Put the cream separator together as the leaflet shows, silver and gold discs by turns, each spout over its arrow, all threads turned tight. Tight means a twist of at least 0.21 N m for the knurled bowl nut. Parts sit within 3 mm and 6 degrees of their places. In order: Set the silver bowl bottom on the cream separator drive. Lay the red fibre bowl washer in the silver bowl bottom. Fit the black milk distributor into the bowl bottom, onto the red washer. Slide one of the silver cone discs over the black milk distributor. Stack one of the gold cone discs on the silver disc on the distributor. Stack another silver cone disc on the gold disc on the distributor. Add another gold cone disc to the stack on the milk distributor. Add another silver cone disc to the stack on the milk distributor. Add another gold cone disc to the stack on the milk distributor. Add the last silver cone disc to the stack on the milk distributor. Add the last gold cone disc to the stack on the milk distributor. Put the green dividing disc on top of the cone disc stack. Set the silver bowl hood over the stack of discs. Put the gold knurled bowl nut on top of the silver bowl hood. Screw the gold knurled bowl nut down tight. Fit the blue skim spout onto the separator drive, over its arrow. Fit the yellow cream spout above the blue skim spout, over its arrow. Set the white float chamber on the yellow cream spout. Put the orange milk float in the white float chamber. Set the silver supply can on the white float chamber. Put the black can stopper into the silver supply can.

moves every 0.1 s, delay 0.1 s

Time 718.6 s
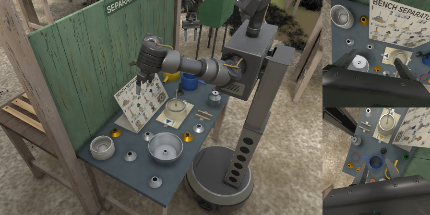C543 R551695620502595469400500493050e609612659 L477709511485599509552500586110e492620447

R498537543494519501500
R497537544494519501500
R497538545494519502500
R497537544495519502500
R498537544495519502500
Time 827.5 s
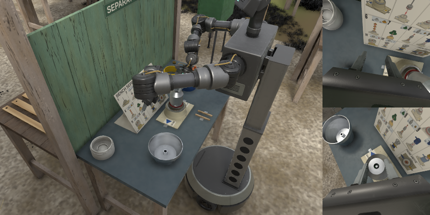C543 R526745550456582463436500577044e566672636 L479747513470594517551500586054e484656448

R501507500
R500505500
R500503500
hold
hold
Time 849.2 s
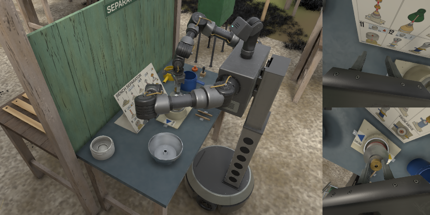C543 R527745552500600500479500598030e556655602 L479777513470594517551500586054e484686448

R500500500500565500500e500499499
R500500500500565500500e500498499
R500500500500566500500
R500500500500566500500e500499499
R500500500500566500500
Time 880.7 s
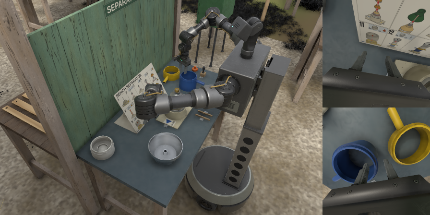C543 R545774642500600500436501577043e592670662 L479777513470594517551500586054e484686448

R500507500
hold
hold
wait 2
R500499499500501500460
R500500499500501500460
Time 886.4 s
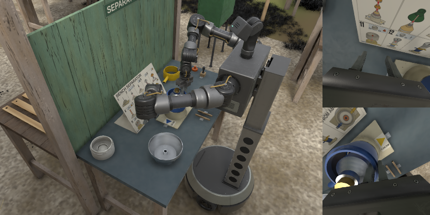C543 R540760561501600501581499559012e556662612 L479777513470594517550500586054e484686448

hold
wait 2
R500500500500500500510
R500500500500500500504
hold
hold
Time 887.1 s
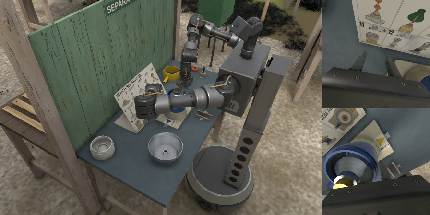C543 R540760561501600501581499559021e556662612 L479777513470594517551500586054e484686448

hold
hold
R500493500
R500482500
R503469502
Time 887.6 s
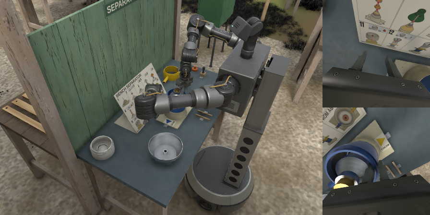C543 R540760561501600501581499559016e556662612 L479777513470594517550500586054e484686448

R508460507500502500500
R516455515500505500500
R523455522501510501500e527463524
R528456528502513501500
R530458530502516501500
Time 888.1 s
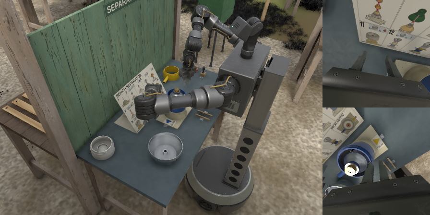C543 R545742566500600501584499554016e564648618 L479777513471594517550500586054e484686448

R530461533502517500500
R529464537502518500500
R525468542502518500500e544474531
R521472548502518500500e551471528
R516478552503517500500e550478527
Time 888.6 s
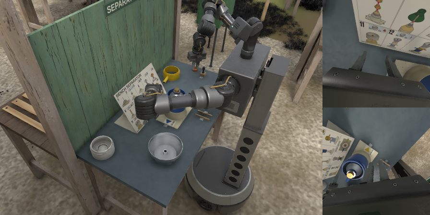C543 R558723583499600505596500528016e583633633 L479777513471594517551500586054e484686448

R511483556503518500500e546488528
R507488558503518500500e542491523
R502493559502518500500e537493518
R499497559503517500500e531493512
R496502558503517500500e521500511
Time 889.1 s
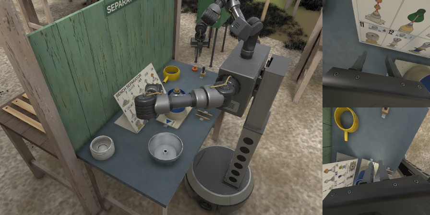C543 R564715610500600508600500498016e606626646 L479777513470594517551500586054e484686448

R492507556503517500500e511507512
R489513552503516499500e501514513
R486519546503515499500e493517511
R484525540503515499500e486520509
R482532533503515500500e480522507
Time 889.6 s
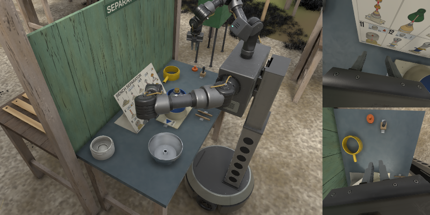C543 R560719636504599511596499471016e611630652 L479777513470594517550500586054e484686448

R479538527503515500500
R476545521503516499500
R474550515503517499500
R473552509503517499500
R473554505502518499500
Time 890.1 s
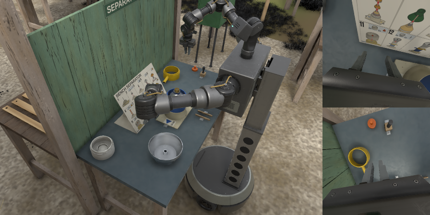C543 R550738649509599513585499447016e598643654 L479777513470594517550500586054e484686448

R473554503502517499500
R474554503502515500500
R477552502502512500500
R481547502501508500500
R486538500501505500500
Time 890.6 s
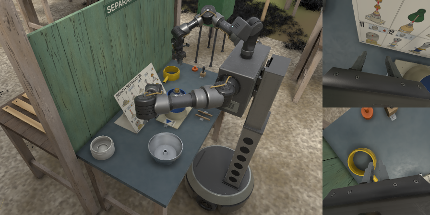C543 R538763652515598513567500426016e580664651 L479777513470594517550500586054e484686448

R492525500
R496514499
hold
hold
hold
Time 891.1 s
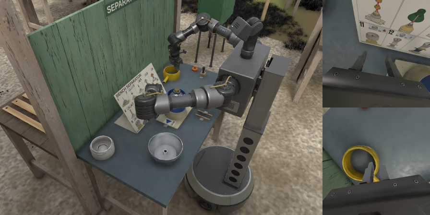C543 R534775652516598513564500423016e575674648 L479777513470594517551500586054e484686448

hold
hold
R501500500500500500526
hold
hold
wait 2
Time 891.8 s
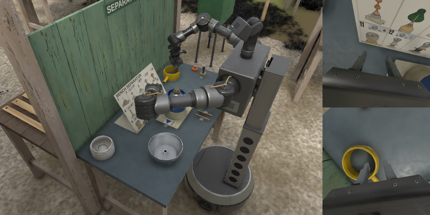C543 R534775652516598513564500423042e575674648 L479777513470594517550500586054e484686448

hold
R500506500
R499517500e498518501
R500527500
R500532501
R500528500
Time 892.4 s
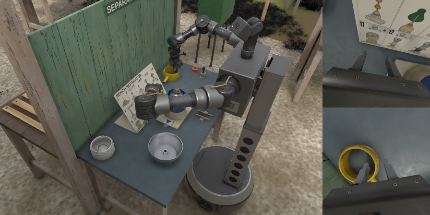C543 R534780652516598513564500423042e574679648 L479777513470594517550500586054e484686448

R500520500
R500511500
hold
hold
hold
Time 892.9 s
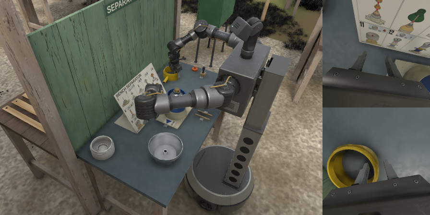C543 R534789652516598513564500423042e573686647 L479777513470594517550500586054e484686448

hold
hold
R500500500500500500460 L500500500500500500482
R500500500500500500460
R500500500500500500460
R500500500500500500465
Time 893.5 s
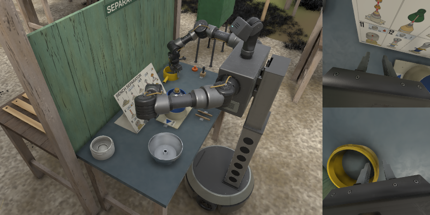C543 R534789652516598513564500423028e573686647 L479777513470594517550500586036e484686448

hold
hold
R500493499 L496499496500501500500
R500481498500498500500 L488497490499503499500
R499466495500492500500 L477495481498508497500
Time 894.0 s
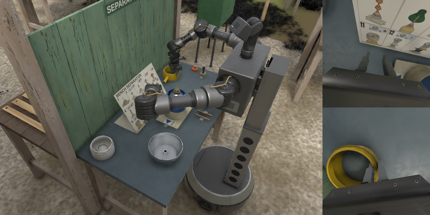C543 R534788652516598513564500423012e573686647 L478777513471594517551500586036e484686448

R497455489500481500500 L468494473497515495500
R496451484500472500500 L462493468496520494500
R495453482500466500500e505458496 L459492466494522494500
R496458483500465500500e506458494 L459492466493523494500
R496461483500464500500 L459492466493523494500
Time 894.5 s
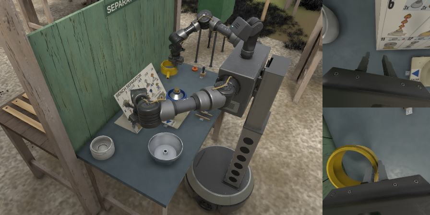C543 R532767645509598518589500454012e576669648 L461774499484597516573500568036e489684434

R495461482500464500500 L459492466493523495500
R495460480500464500500 L459492465492523496500e494489516
R494460478500464500500 L459492465491523497500e491487526
R494461476500463500500 L458492465491523497500
R494464475500464500500 L461496468492520498500
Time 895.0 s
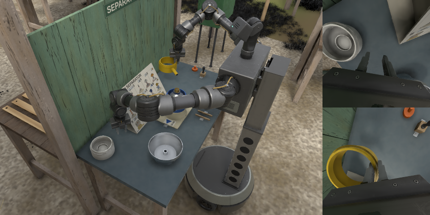C543 R530748636497598521599500515012e580651644 L441771482497600507593500536036e487679439

R494466473500464500500 L466502472493516499500
R493468468499463500500 L476508480495510500500
R493471465499463500500e506476488 L487511490e496513514
R493476462500464500500e503479486 L496510496499502500500e498512505
R493482459500464500500e499484485 L499506499
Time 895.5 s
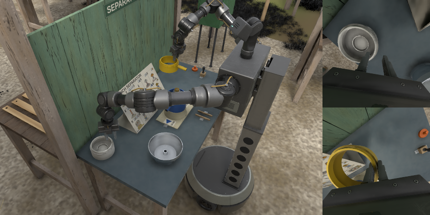C543 R526732621486598515572500570012e584638640 L428773472500600500599500517036e483681452

R492490456499464500500e496491486
R491495456499464500500
R492499455499464500500
R493499454500464500500
R493499453499463500500
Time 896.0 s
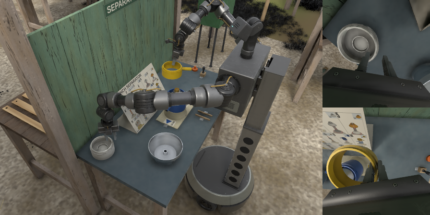C543 R522728600480598504518500598012e582634632 L428774472500600500599500516036e483682453

R493500454499463500500
R493500454499464500500e488499480
R494500453500464500500e487498476
R493500453500467501500e486499474
R494502455499474500500e484503474
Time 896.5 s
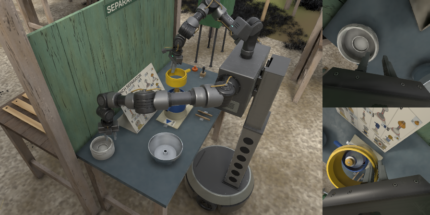C543 R519728577482598492457500590012e575633622 L428774472500600500599500516036e483682453

R495505464499484500500
R497508476499492500500
R498507489
R500503497500499500500
hold
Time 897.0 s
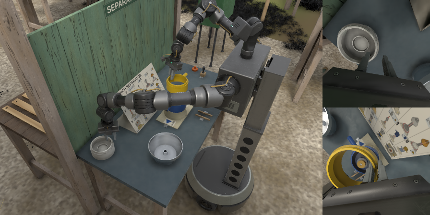C543 R517731564484598487440500580012e569635613 L428774472500600500599500516036e483682453

R501500500500500500500
hold
hold
R500499501
hold
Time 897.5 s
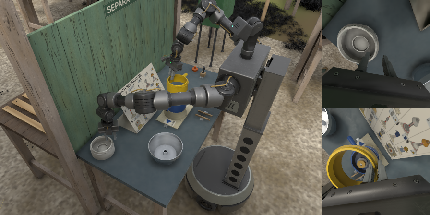C543 R517732564484598487440500580012e569636613 L428774472500600500599500516036e483682453

hold
R500513500501500500500 L501511501
R500526500 L501522502
R500534500501500500500 L501532502500499500500
R499531500 L499531501
R500523500 L500524500
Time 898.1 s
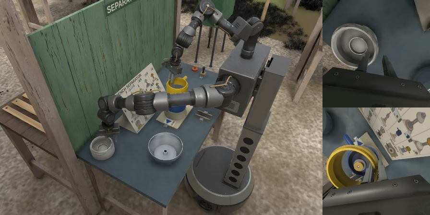C543 R517739564484598489440499580012e566640612 L429781472500600500599500517036e482687454

R501515500 L501515500
R501509500 L501506500
R501507500
R501504500
hold
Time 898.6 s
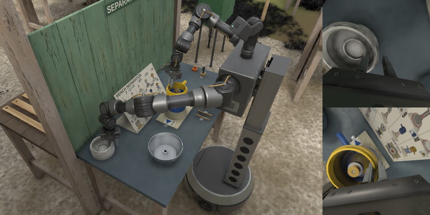C543 R517748564483598489440499580012e563646612 L429788472500600500599500517036e482692456

R501500500
hold
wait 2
R500500500500500500530 L500500500500500500464
hold
hold
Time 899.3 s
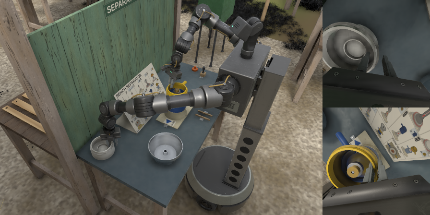C543 R517748564483598489440499580012e562646612 L428788472500600500599500517036e482692456

hold
hold
hold
R500493500 L501493501
R500481500e508485498 L502481502
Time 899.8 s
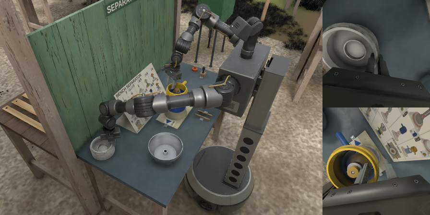C543 R517748564483598489440499580042e562646612 L428788472500600500599500517010e482692456

R502472504 L507466506
R506471509 L515454510
R512481521500500501500 L523448515
R518493537499501501500 L527447519
R522506548499502502500 L528450522
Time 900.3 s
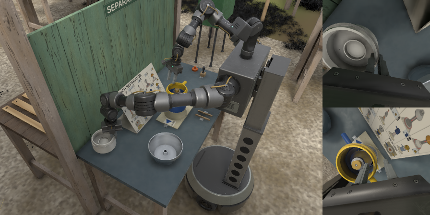C543 R518738567483598489440499580042e568638615 L433772476500600500599500517010e484681448

R524513553498503502500e525504548 L529451523e508467489
R525516553498503502500 L531451523e508464495
R526517553498503502500 L533452523e510460497
R526517552498503502500 L535455524e511461500
R525517552498503502500e536522549 L536457526e510463504
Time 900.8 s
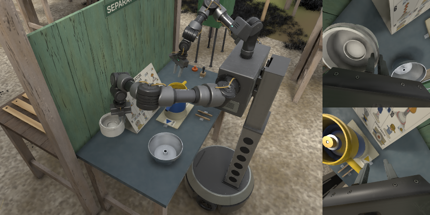C543 R530743591479597487443499582042e581641638 L448749486500600500599500517010e488664443

R524517552498503502500e540528550 L538462528e511465507
R524517552498503503500e544534550 L541466530e511466510
R524517552499503503500e548534545 L544471532e509472511
R525517552499503503500e550531539 L546475533e507476514
R525517552499503502500e553533534 L548482534e507475519
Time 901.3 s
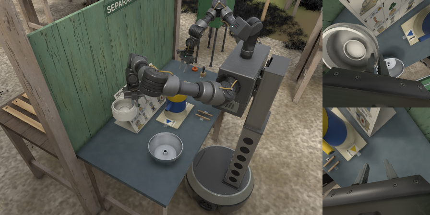C543 R542751617474595485447500585042e602654662 L467731500500600500599500517010e493648446

R524517552499503502500 L548488535e507476523
R524517552498503502500 L549494536e504482527
R524517553498503503500e552529517 L550497536
R524517552499503503500e551529514 L550499536
R525517552499503503500 L551500536
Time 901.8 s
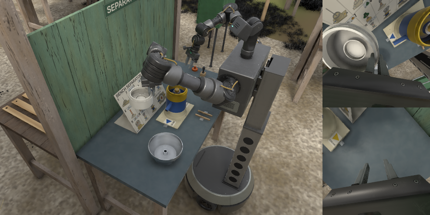C543 R554760642469594483452500588042e627669675 L490725516500600500599500517010e496638457

R524516552499503503500 L551500537
R524517552498503503500e539521503 L551500537
R524518552499503502500e531519501 L550500536
R524519551499503502500 L550500536
R522520547499502502500 L550500536
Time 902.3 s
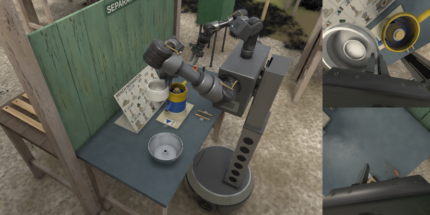C543 R566768668464592482456500590042e648680678 L514725534500600500599500517010e498633478

R519521541 L550501536
R514521530500501501500 L547502534
R507518517 L542504530
R503512506 L532505523
L521507514
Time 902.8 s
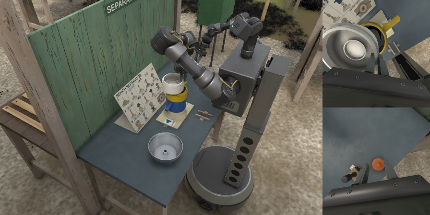C543 R574778686462591482458501591042e652685677 L537726550500600499599500517010e505631502

R500500499 L510506507
hold
hold
L500499499
R500500500
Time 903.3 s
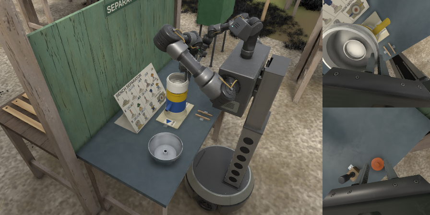C543 R574780686462591482458500591042e652686678 L543728554501600500599499517010e507633509

hold
hold
R500510499500500500506 L499505500
R500520498 L499511501
R500527498 L499513501
R500526500 L499511501
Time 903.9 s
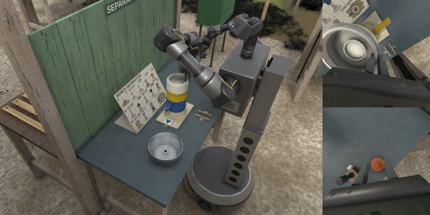C543 R574783685462591482458500591048e651688678 L543730554501600500599500517010e507634510

R501521500e497514499 L500508500
R501513499 L501506500
L501503499
R500502500
hold
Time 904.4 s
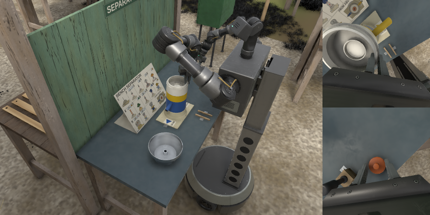C543 R574792685462591482458500591048e649693678 L543734555500600500599500517010e506637513

hold
hold
R500499500500500500466 L500501500500500500540
L500501500500500500540
L500501500500500500540
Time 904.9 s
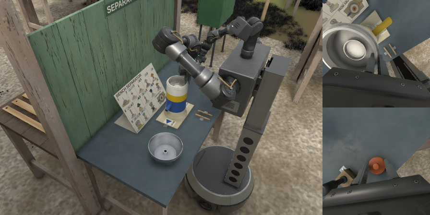C543 R574792685462591482458500591038e649693678 L543734555501600500599499517010e506637512

L500501500500500500540
L500500500500500500531
hold
hold
hold
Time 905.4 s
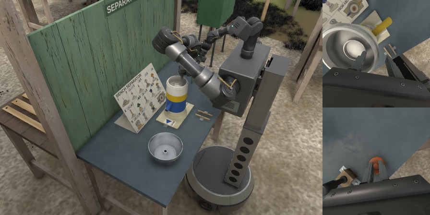C543 R574792685462591482458500591015e649693678 L543735555501600500599499517056e506637512

R500498499 L500498500
R500487498 L500487500
R499474496 L499476499
R496459488 L494469496500501500500
R493450480 L486470493500502500500
R491446475 L470477487500503500500e496487466
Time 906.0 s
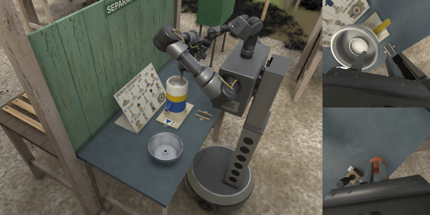C543 R573781683461591482458500591015e652689678 L541726554501600500599499516056e507633508

R490446472 L455486482500505500500e489494460
R489448471 L448494477500507500500e485501458
R488448470 L447498473500509500500e485504458
R489449469 L452500467500510500500
R489449468e492476498 L457499462500510501500
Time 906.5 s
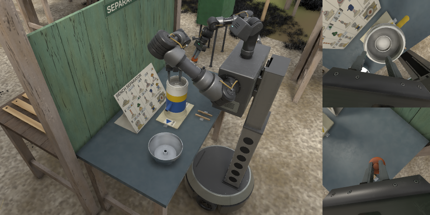C543 R568755669462591483458500591015e656680677 L519720544501600500600499505056e502630489

R489450467 L462499457500510501500
R488451465 L465500452500510501500
R486454462 L469500448500510500500
R485457459 L473500447499510500500e501507447
R484461456 L476500446499510501500e504507448
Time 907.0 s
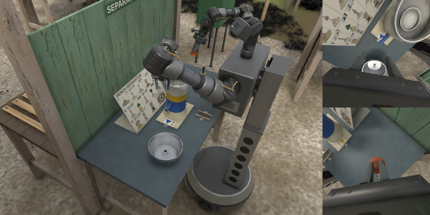C543 R562731652462591483458500591015e651669676 L502720522501600500599499488056e497634464

R484465453 L479500446499510501500e506510447
R483472451 L482503445500510501500e509513447
R481478448 L483506444500510500500e514511449
R480484445 L487511445500510500500e515513451
R480490444 L492516448499509500500
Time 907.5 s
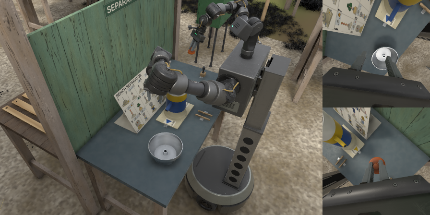C543 R554717629462591483458500591015e636655672 L492722495500600500596500472056e501639438

R480495443 L498523452499509501500
R480499443e449480476 L503528457499509500500
R479501442e447480471 L509534463500509500500
R479500442e447481467 L514537469500509500500
R480499443e449484464 L520542475500509501500
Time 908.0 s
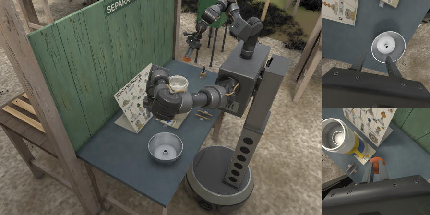C543 R544715601462591483458500591015e611644662 L493735474500600500590500457056e506653417

R480499443e451485460 L524546478499509500500
R481500443e453487456 L526549481500509500500
R480500444e456489453 L524548483500508500500
R480501443e459491451 L521545485500506500500e504536487
R480501444e463494450 L516538488500504500500e503532490
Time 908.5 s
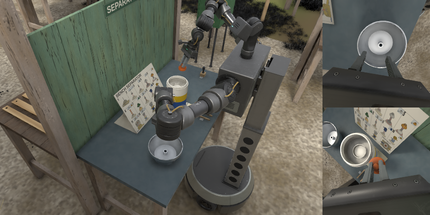C543 R534715573462591482458500591015e587637641 L504758463500600500583500444056e508671407

R482502449e468497454 L510528492e503524493
R485504457e474500459 L505519497e501513497
R490506471 L501509499
R494507484
R498505494
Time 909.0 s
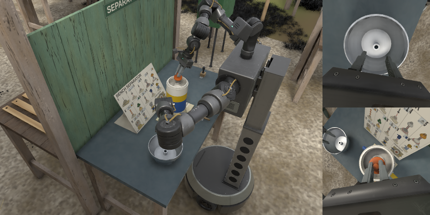C543 R526717552462591483458500591015e572636620 L507769460500600500582500442056e509681404

hold
hold
hold
hold
R500512500499500500500 L501511501
R500524501498500499500 L501523502e493509506
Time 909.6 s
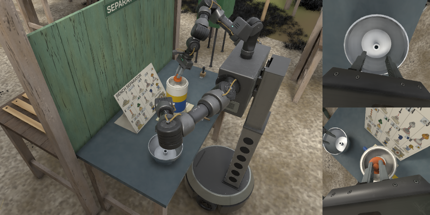C543 R526718551462591482458500591015e571637619 L507769460500600500582500442056e510681404

R500531501498500499500 L501536501e491517507
R499529501 L499541501e492520506
R500523500 L499540500e495520505
R501515500 L500534500e497520504
R501508500 L501525500
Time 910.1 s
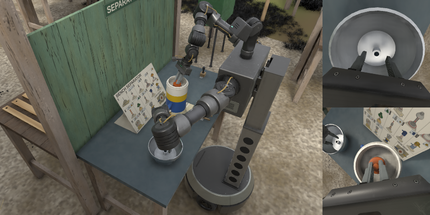C543 R526731551463591480458503591015e566646620 L507785461500600500582500442056e506688407

R501506500 L501516500
R500504500 L500507500
hold
hold
hold
